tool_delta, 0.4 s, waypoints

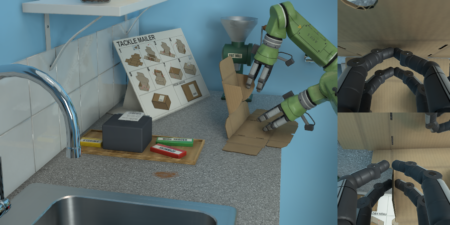R 296 407 1595, -27 96 12, -39 0 -92, 3, tips 19 -14 145, 18 5 144, -18 7 147, -18 -8 148. L 316 503 1491, -69 60 40, -50 1 -87, 0, tips 18 4 146, 18 -6 146, -18 -4 146, -18 6 146. Base. Camera 532, 0 30 95, 100 -1 0

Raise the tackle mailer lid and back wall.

R488500503499500500520t500494501i500514503m500512499r500488499 L511504507499502501500t501482490i500526485m500526484r500475485 B500500500
